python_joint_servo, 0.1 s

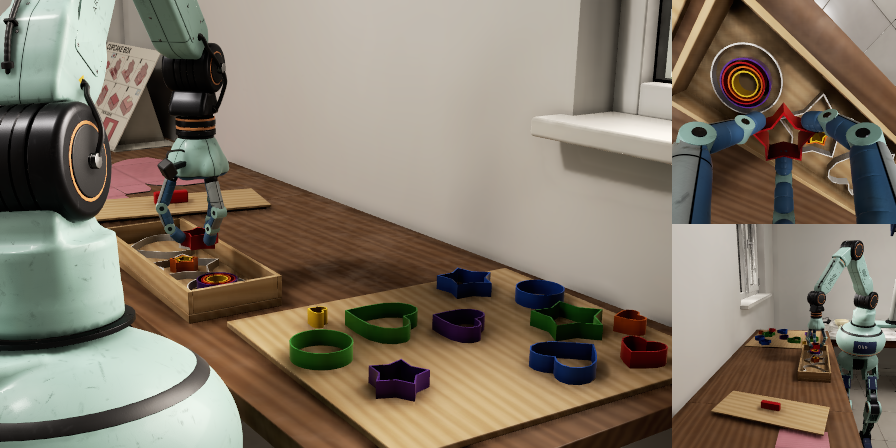R joints 44 29 107 7 41 -58, 326 -332 934, -2 1 -100, 99 13 -1, 40, tips 0 -28 146, 24 13 147, -25 14 146. Torso joints 291. Base. Camera -955 249 1325, 81 -53 -26, -54 -84 0
arm.servo_j([0.775, 0.498, 1.874, 0.128, 0.709, -1.004])
arm.gripper.move(0.040)
arm.move_thumb(0.000, -0.028, 0.146)
arm.move_index(0.024, 0.013, 0.147)
arm.move_middle(-0.025, 0.014, 0.146)
torso.move(0.291)
base.move(0.000, 0.000, 0.000)

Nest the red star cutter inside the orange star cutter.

arm.servo_j([0.713, 0.568, 1.752, 0.132, 0.748, -0.897])
arm.gripper.move(0.026)
arm.move_thumb(0.000, -0.024, 0.145)
arm.move_index(0.017, 0.011, 0.145)
arm.move_middle(-0.017, 0.010, 0.144)
